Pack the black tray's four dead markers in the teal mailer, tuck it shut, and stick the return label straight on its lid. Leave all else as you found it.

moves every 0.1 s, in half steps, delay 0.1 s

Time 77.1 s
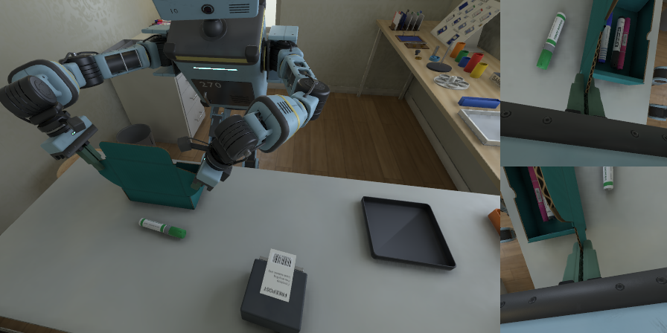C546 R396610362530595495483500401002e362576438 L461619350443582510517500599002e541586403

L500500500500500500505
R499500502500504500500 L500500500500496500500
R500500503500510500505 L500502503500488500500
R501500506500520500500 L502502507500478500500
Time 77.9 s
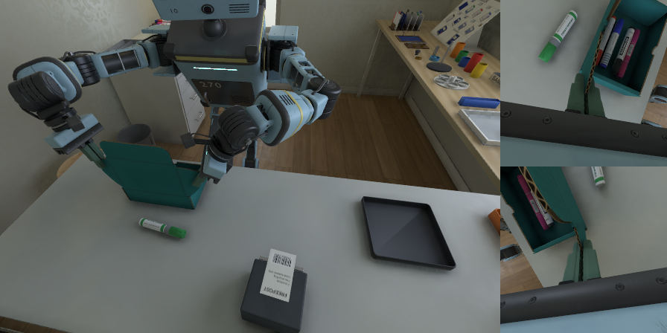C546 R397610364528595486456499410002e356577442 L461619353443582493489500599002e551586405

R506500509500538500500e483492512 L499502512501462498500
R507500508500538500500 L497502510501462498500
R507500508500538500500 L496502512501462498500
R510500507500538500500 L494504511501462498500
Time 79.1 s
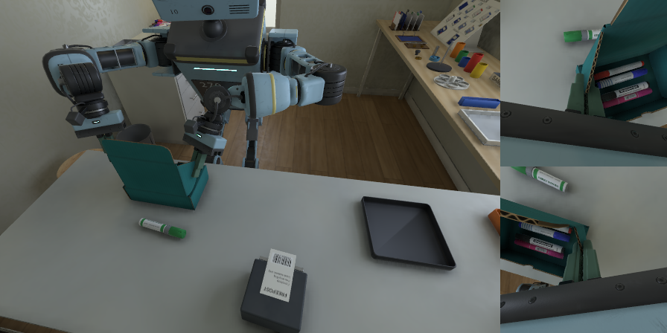C546 R402611370507594465403498474002e350573447 L458619360467579448417502556002e551575406

R513506512487534500500 L492510511489466504500
R513508512486532499500 L492510511486468505500
R512508511483530500500e495492506 L490512513485470506500
R512510514478526499500 L492514511482472507500
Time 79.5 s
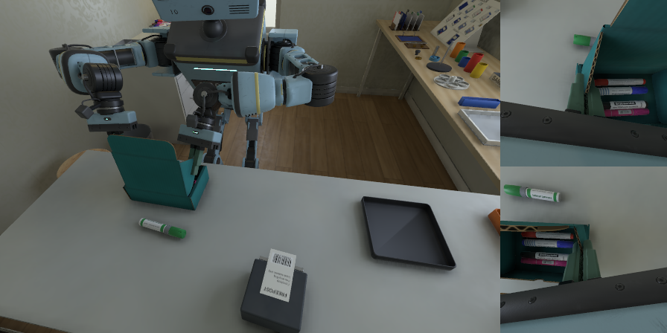C546 R405612373496587452400497503002e349572449 L456620363479569431405502531002e545576404

R511512516476524499500 L492516511478476509500e466510495
R511516516473520499500 L494518511476480509500
R510518517470514500500 L496518512473484509500
R507520518469508501500 L497520510471490508500
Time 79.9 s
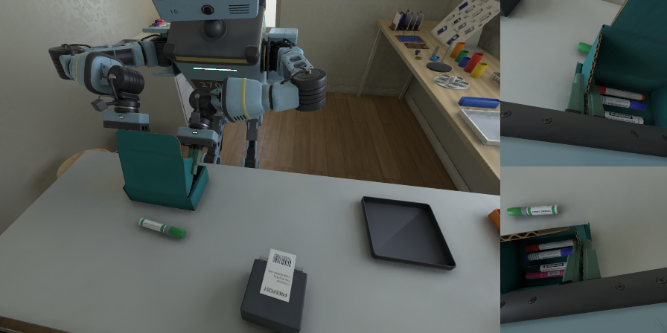C546 R407615376489576436401499516002e347575450 L455623365485554417402500518002e539580403

R505522516469504501500 L498520509471494505500
R506520515473502502500 L500518507472498504500e481520498
R504518511478500503500 L501514506478500503500
R504514508484498501500 L499510504484500501500
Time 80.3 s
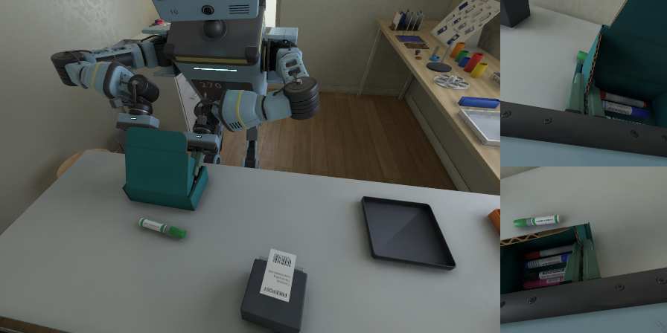C546 R407619379485560422402500519002e345580452 L455626367485534407401498516002e535585403

R502510507490498500500 L499508502490500500500
R502506504496498499500 L498506499494500498500
hold
L498502499
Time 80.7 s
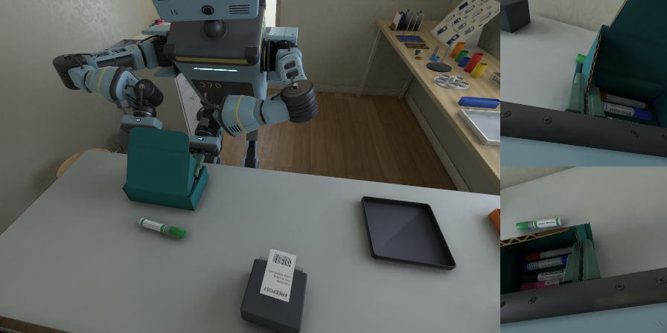C546 R408620380485556418402501519002e344582452 L455627367484529406401498516002e535587403

hold
hold
R503502500501498498516
hold
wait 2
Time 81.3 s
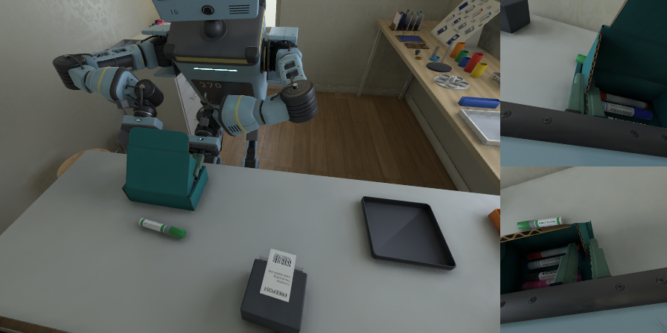C546 R408620380486556418402501518018e344582452 L455627367484529406401499516002e534587403

R500494507
R502482521e495486506
R500468533504496505500e494474511
R495458539509492512500e490466517
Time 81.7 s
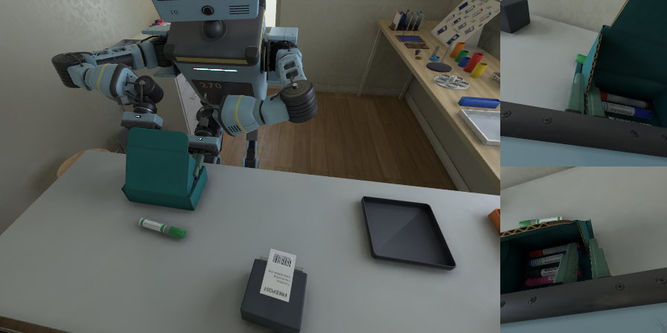C546 R408615385486557419401498516018e343580454 L455627367484529406401499516002e534587403

R491456536515486516500e487458523 Le500502500
R484460528520482520500e487460528
R480462520519480522500e488460529
R481464516519478522500e489466527 L501502498500498500500
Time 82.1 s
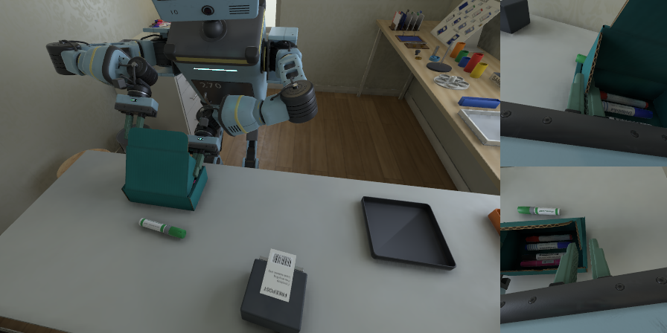C546 R405606391487565425402482501018e340571459 L455627367484529406401499516002e534587403

R484464511522478521500
R487468508522478521500
R490468500520476520538
R494470495520476520500
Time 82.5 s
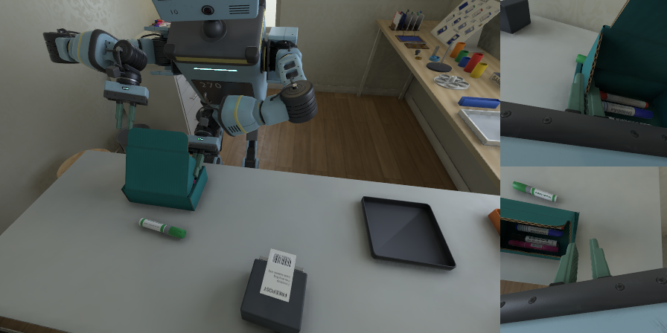C546 R402599393488573433406469482025e340565463 L455627367485529406401499516002e534587403

R497474490518474519500
R500474487520474517500
R500476483520474517500
R506476479520472517500
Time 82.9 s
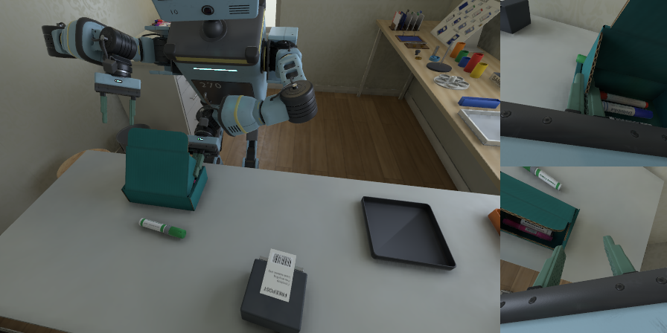C546 R402593390490581442417461460056e342561461 L455627367485529405401499516002e534587403

R507478478518472516500
R510480477519472514500
R514482475519470514500e529480475
R519484474518470513500e533480473
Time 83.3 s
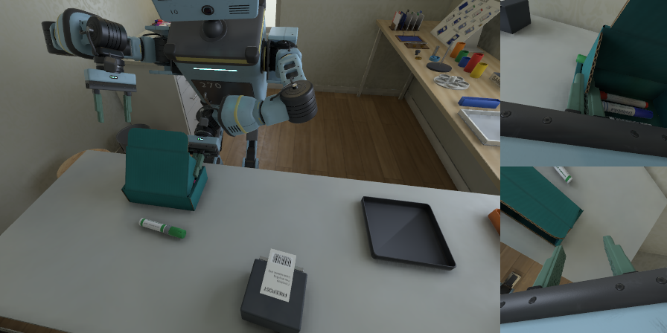C546 R405588385492588454436460434056e348557456 L455627367485529406401499516002e534587403

R527488475517470510500e537482471
R533492473517470510500e543490463
R543496470517470510500e553492457
R554502468517470510500
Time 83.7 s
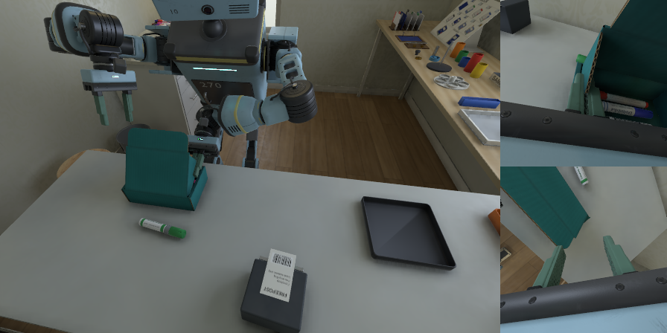C546 R413587379494594465456466417056e358554448 L455627367485529405401499516002e534587403

R559504469517470508500
R560504467515468506500
R553506470515470506500
R547504475512476504500
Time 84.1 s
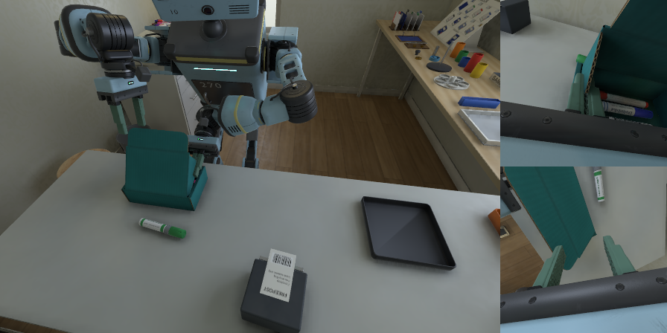C546 R425588373496597475476474406056e373554438 L455627367485529405401499516002e534587403

R532502484508484503500
hold
R501500498
hold
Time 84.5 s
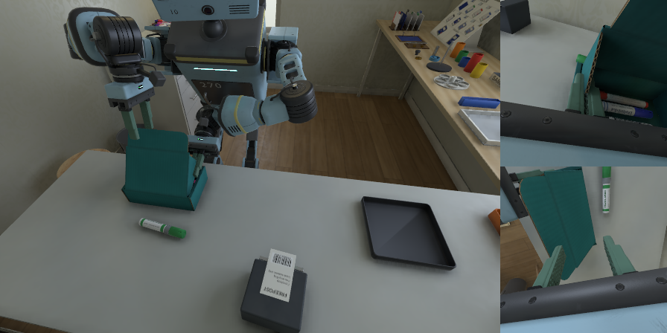C546 R429588371496597478484477404056e379554435 L455627367485529405401499516002e534587403

hold
hold
hold
R500500497
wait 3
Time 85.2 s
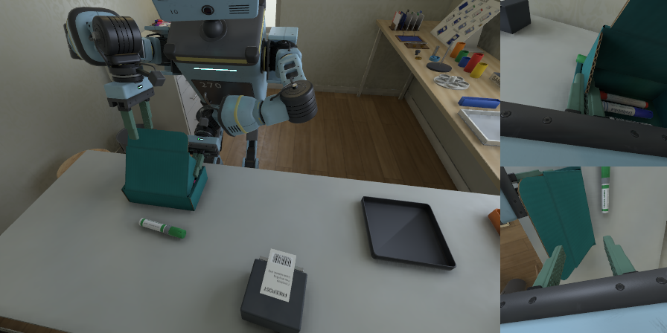C546 R429588370496597478483477404056e379554435 L455627367485529405401499516002e534587403

R502526504e492506501
R504550511e484512501
R504552518e479518502
R504540521
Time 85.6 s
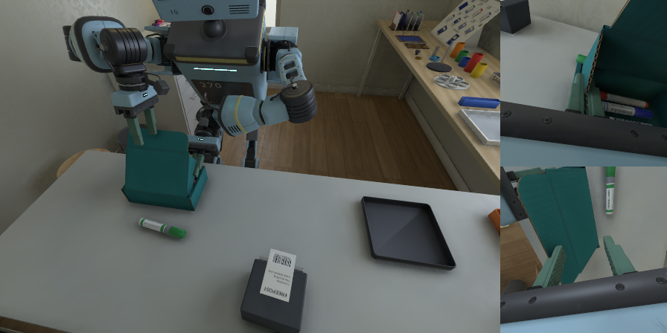C546 R429597373496597477483477404056e376557436 L455627367485529405401499516002e534587403

R505536524501500498500
R504538521
R504542515
R502546511
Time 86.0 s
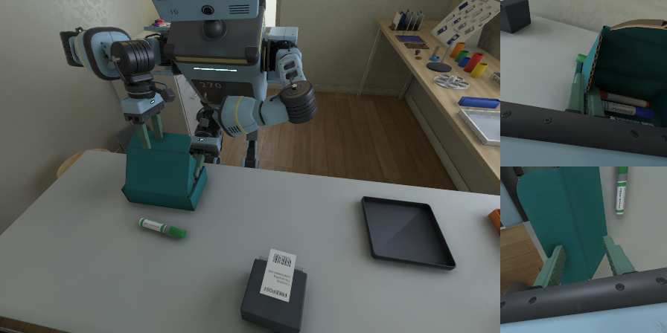C546 R430604377496597478483477404056e372560436 L455628367485528405401499516002e534588403

R501546506
R502542501500500500495
R499538494
R497534488500500500495 L498496499
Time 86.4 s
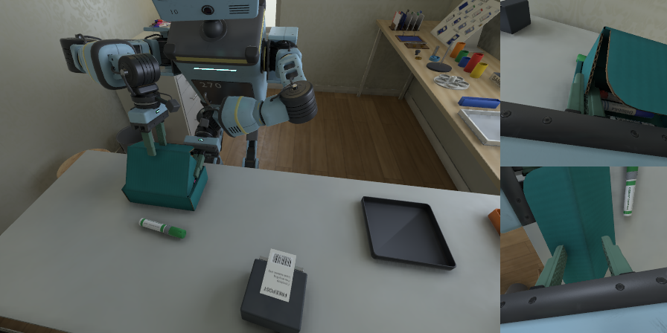C546 R430610377496597478483477404051e371564435 L455628367485529405401499516002e534588403

R496528485e504510495
R497524488499500502495e505502496
R497518490e505502496
R498512493500500500495e502506497 L498498503499502502514
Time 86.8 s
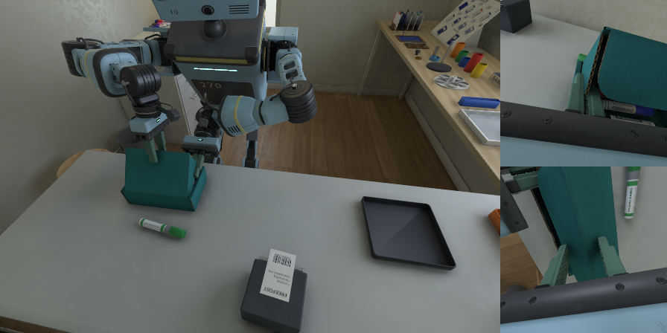C546 R430614375496597478483477404042e372565435 L455628367486530406401500515002e534587403

R499512494
R498512496500500500497
L500500500
L502500501
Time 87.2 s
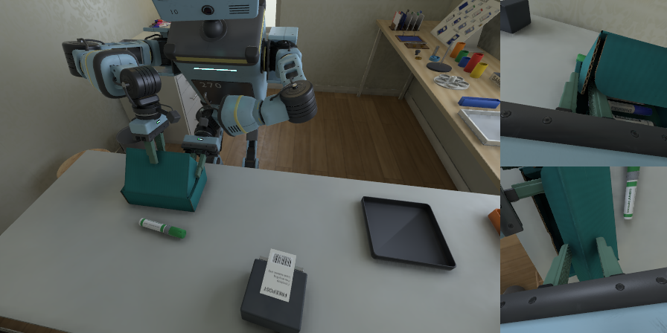C546 R430615375496597477483477404037e372566435 L455628368485529406401499516016e534587403

L505498514
R498510499 L507498530e497496500
R500514503493500502500 L511496548e494498501
R501522508482500504500 L518494559503500500500e500498500
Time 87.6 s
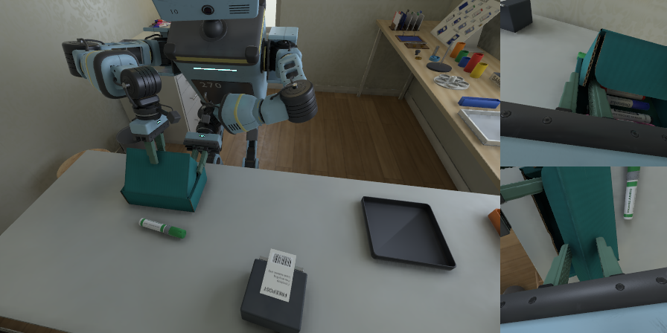C546 R430616375496597475484474405037e371565435 L456627374485529406401499516016e534587403

R500528513474500505500 L535480549511500498500e527486501
R499530514468500506500 L551464531518498496500e553470503
R500532513465500506500 L561450516524498495500e571458509
R503532512465500506500 L558444509528500496500e579452515
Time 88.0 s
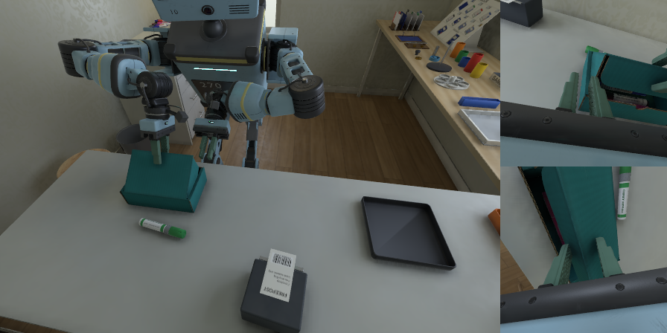C546 R430621378492588452485452414037e366566437 L466619382486541410401499515016e544581404

R501522508478500506500 L536460502520500497500
R500508503493500502500
hold
L500502500
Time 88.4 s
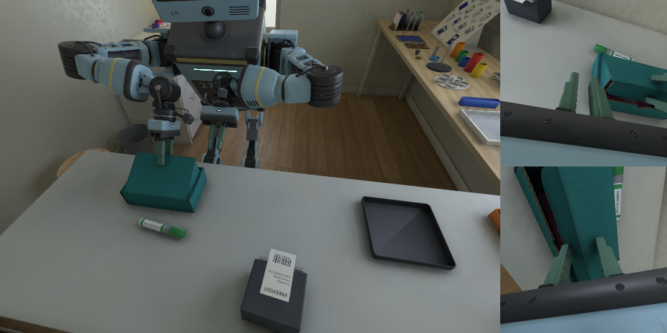C546 R431624379490582444486443419037e365568437 L471614383486548414401499515016e550577405

hold
L500500500
R500500500 L500500500
R500508503492500501500 L503494500503500500500
R501520506479500504500 L504484501507500498500
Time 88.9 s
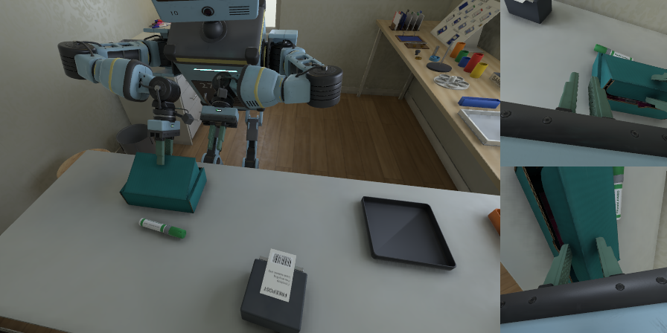C546 R431624379490582443486442419037e365568437 L471614383486549414401499515016e551577405

R501528506474500505500 L507470500512500497500
R501526506472500504503 L510462500517500498500
R501518506489500502500 L510462500515500496500
R502516507517500498500 L508472499512500497500
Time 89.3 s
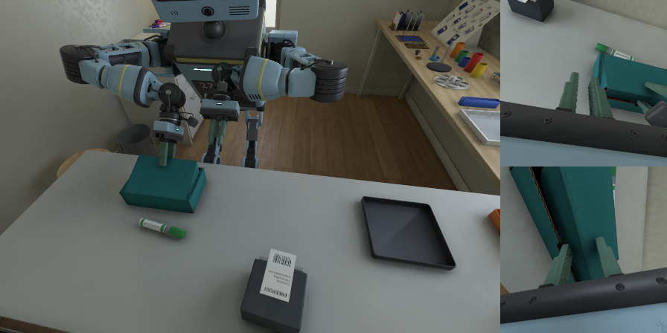C546 R431628380487569429488428432039e365571437 L473607383487557419401499515016e554572407

R501512506532500494500 L504484498508500499500e508482506
R500508507538500493500 L503494500
R501506508539500492500e504488501 L500498500
R502504507539500492504
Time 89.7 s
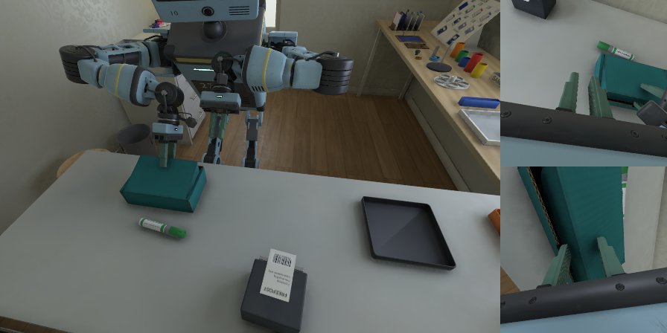C546 R431629381491585448485448416040e365569437 L474604383487561422401499515016e555570408

R502506507538500493500
R501508508538500493500
R501510508538500493500
R501512508538500493503
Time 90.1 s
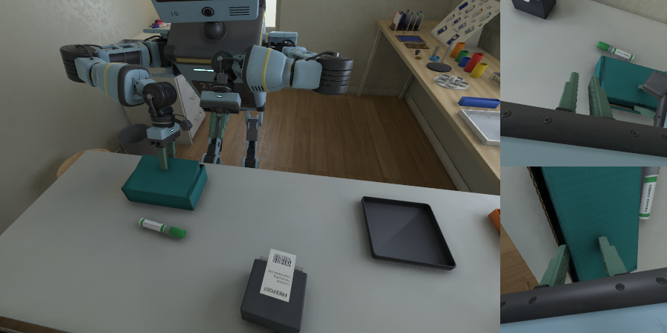C546 R431630383495595470483470406044e367571435 L474604383487561422401499515016e555570408

R501514508538500493500
R502516507535500494500
R501516506529500495500
R500516503525500497500
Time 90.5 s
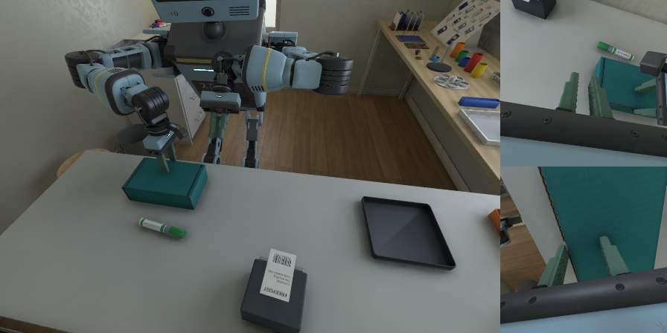C546 R432632384500600496483496402047e371575433 L474604383487561422401499515016e555570408

R499518502520500497500
R500520500511500498500
R500522500507500500500
hold
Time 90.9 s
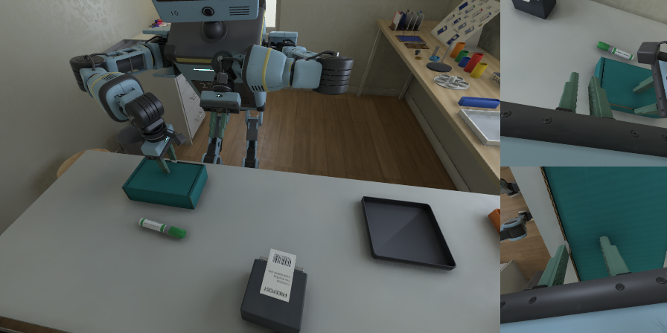C546 R432632384502600507483507402047e374576431 L474604383487561422401499515016e555570408

R499522502
hold
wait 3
L501502496
hold
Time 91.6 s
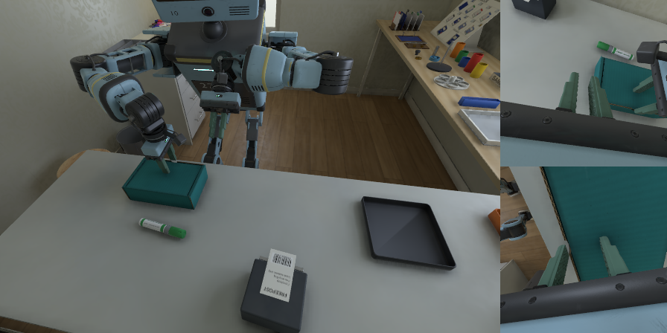C546 R432632384501600507483507402047e374576431 L474604383487561422401499515016e555570408

hold
R499518502e504500498 L499502494500502497519
R499502502 L510502480499508492500
R498480499504500498500 L523502467498514483500
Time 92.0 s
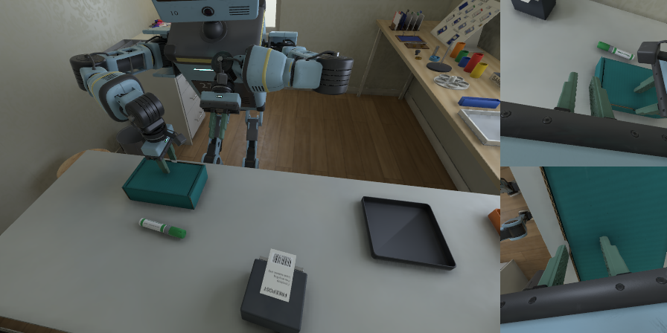C546 R432632384501600507483507402047e374575431 L475604381487561422402502518033e557570408

R494446491498500496500 L531502459495520476500
R488418483493500492460 L533500453495524474500
R479424469485500486460 L535500451496526472500
R471444453477500480460e462486524 L536500449496526472500
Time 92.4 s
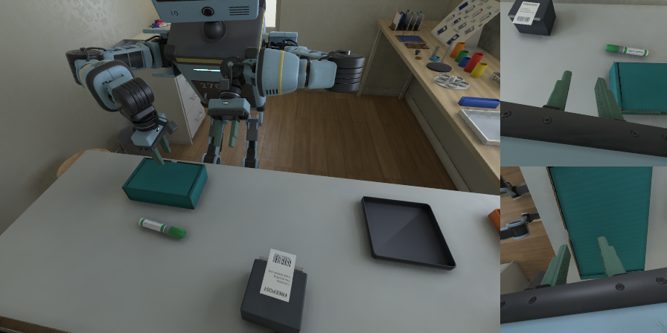C546 R429618380508600502484503401027e371570434 L482604371486561422408522534035e567570412

R464462445473500477473e456496525 L536500449495526474500e540492523
R465472446473500477500 L536502452493524472500
R471480455476500482500 L536500452493524472500
R477486465482500487500 L536500449493526472500
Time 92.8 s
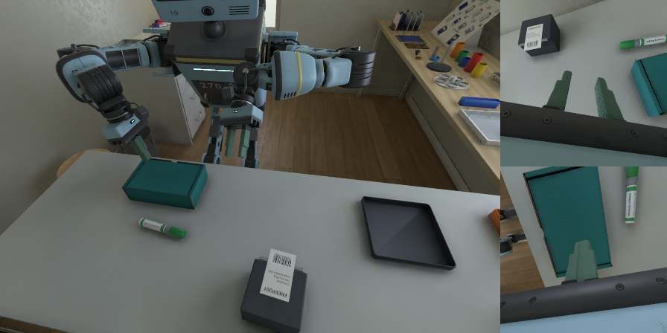C546 R422611369524596483483486402000e362571439 L490605360484561422423542549035e575569417

R487492480489500492500 L536500449493526472500
L536500449493524472500
L536502449493524472500
L535504451493526472500
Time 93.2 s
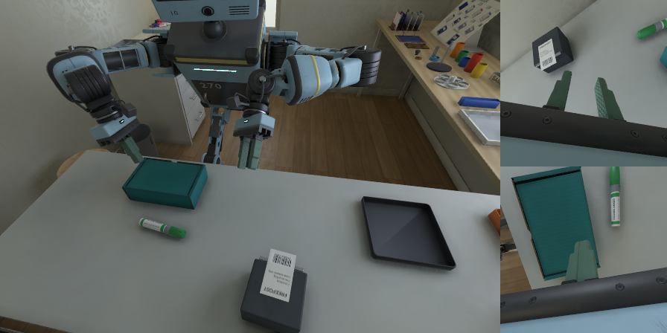C546 R420609367527594478482482403000e360572440 L498605349482561423444559559035e579570420

R500500500 L536506452493526472500
L536508452493524472500e511498508
L535510451493524472500e504492505
L536514449493526472500
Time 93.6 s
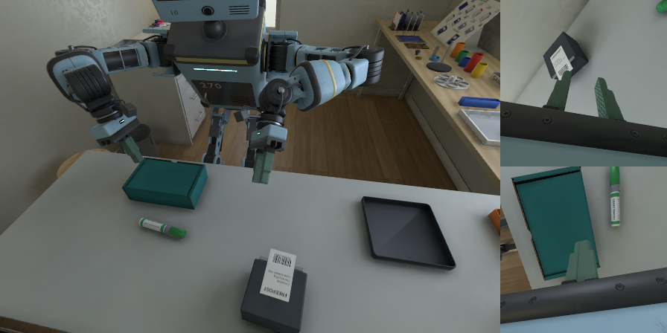C546 R420610367527594478482482403000e360572440 L507607337481562424474572565035e582569422

L536518449492526474500
L536520449492524474500
L536524452492524471500
L533526453491526473500
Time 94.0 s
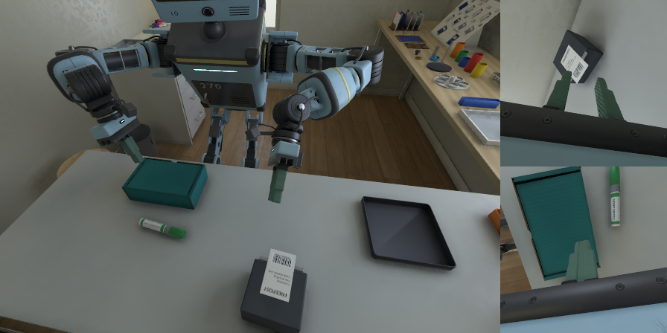C546 R420609367527594478482482403000e360572440 L515611327479562424498577563035e582571421

L530522457493522477500
L525518467496516482500
L513508482497510490500
L504502495
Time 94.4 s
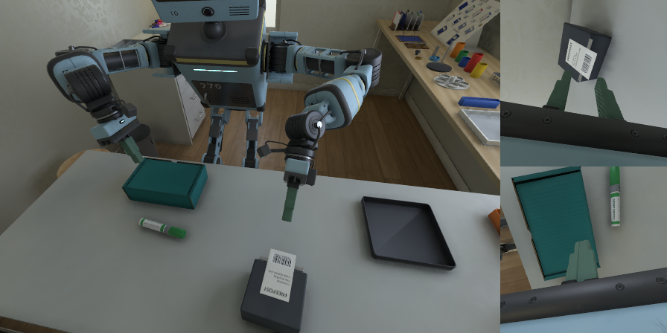C546 R420610367527594478482482403000e360572440 L520615320478562425517579559035e581572420

hold
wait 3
L499500502
hold
L499500502
